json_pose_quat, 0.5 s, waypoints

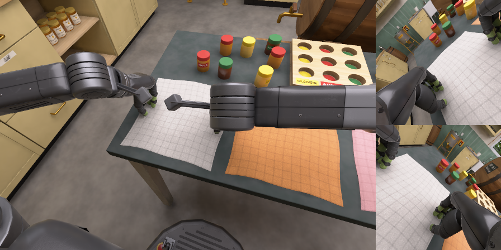R 435 70 16, 2 0 -100, 98 17 2, 20, tips 14 18 125, 21 53 126, 4 53 126, -12 53 122, -28 56 109. L 430 276 16, 2 0 -100, -99 11 -2, 23, tips 15 -18 125, 21 -53 126, 4 -59 126, -12 -54 122, -28 -56 110. Base. Head 20 48. Camera 141 29 438, 51 23 -83, 34 -94 -5
{"right": {"position": [0.435, 0.070, 0.016], "rotation": [0.005, 0.643, 0.766, 0.006], "gripper": 0.020, "thumb": [0.014, 0.018, 0.125], "index": [0.021, 0.053, 0.126], "middle": [0.004, 0.053, 0.126], "ring": [-0.012, 0.053, 0.122], "little": [-0.028, 0.056, 0.109]}, "left": {"position": [0.430, 0.276, 0.016], "rotation": [0.006, -0.668, 0.744, -0.005], "gripper": 0.023, "thumb": [0.015, -0.018, 0.125], "index": [0.021, -0.053, 0.126], "middle": [0.004, -0.059, 0.126], "ring": [-0.012, -0.054, 0.122], "little": [-0.028, -0.056, 0.110]}, "base": [0.000, 0.000, 0.000], "head": [0.348, 0.838]}

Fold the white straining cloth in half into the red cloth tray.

{"right": {"position": [0.436, 0.069, 0.013], "rotation": [0.005, 0.643, 0.766, 0.007], "gripper": 0.000, "thumb": [0.018, 0.056, 0.114], "index": [0.019, 0.034, 0.118], "middle": [0.005, 0.041, 0.121], "ring": [-0.012, 0.048, 0.122], "little": [-0.028, 0.049, 0.109]}, "left": {"position": [0.431, 0.276, 0.014], "rotation": [0.000, -0.671, 0.742, -0.002], "gripper": 0.000, "thumb": [0.018, -0.054, 0.114], "index": [0.019, -0.035, 0.119], "middle": [0.004, -0.050, 0.122], "ring": [-0.012, -0.048, 0.122], "little": [-0.028, -0.050, 0.110]}, "head": [0.346, 0.839]}
